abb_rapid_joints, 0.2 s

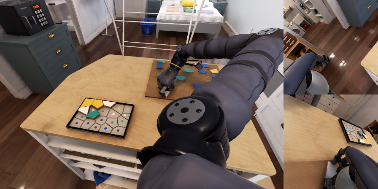R joints 62 115 -91 90 141 -75 -113, 219 -577 12, 0 0 -100, 31 95 0, 21, tips 16 21 106, 17 71 107, 6 44 68, -10 41 61, -22 40 55. L joints 94 12 -69 82 56 -97 63, 610 -8 232, 1 0 -100, -100 0 -1, 96, tips 15 12 123, 21 -106 124, 4 -106 125, -13 -107 122, -28 -104 102. Torso joints 635. Base. Head -61 44. Camera 90 -72 496, 35 -63 -70, -88 -48 0
T_ROB_R: MoveAbsJ [62.1,115.2,-90.9,90.2,140.6,-75.0,-113.5], vmax, fine, tool0;
T_ROB_R: g_MoveTo 21.4;
T_ROB_R: Set_thumb [16.5,21.1,106.5];
T_ROB_R: Set_index [16.7,71.4,107.5];
T_ROB_R: Set_middle [6.2,43.6,68.2];
T_ROB_R: Set_ring [-9.7,41.1,60.6];
T_ROB_R: Set_little [-21.6,40.1,55.1];
T_ROB_L: MoveAbsJ [94.0,11.6,-69.4,82.4,55.7,-97.1,62.8], vmax, fine, tool0;
T_ROB_L: g_MoveTo 96.0;
T_ROB_L: Set_thumb [15.1,12.0,123.1];
T_ROB_L: Set_index [21.1,-105.7,124.2];
T_ROB_L: Set_middle [4.0,-106.2,125.3];
T_ROB_L: Set_ring [-12.5,-106.9,121.5];
T_ROB_L: Set_little [-28.1,-104.4,102.2];
Set_torso [635.3];
Set_base [0.0,0.0,0.0];
Set_head [-61.1,44.2];

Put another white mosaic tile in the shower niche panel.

T_ROB_R: MoveAbsJ [62.1,115.4,-90.4,90.3,140.5,-75.4,-113.1], vmax, fine, tool0;
T_ROB_R: g_MoveTo 6.5;
T_ROB_R: Set_thumb [16.7,26.1,105.4];
T_ROB_R: Set_index [17.3,64.9,105.9];
T_ROB_R: Set_middle [6.2,44.2,65.8];
T_ROB_R: Set_ring [-9.7,41.9,59.0];
T_ROB_R: Set_little [-21.5,40.5,53.8];
T_ROB_L: MoveAbsJ [94.0,11.5,-69.4,82.4,55.7,-97.1,62.8], vmax, fine, tool0;
Set_head [-61.0,44.2];
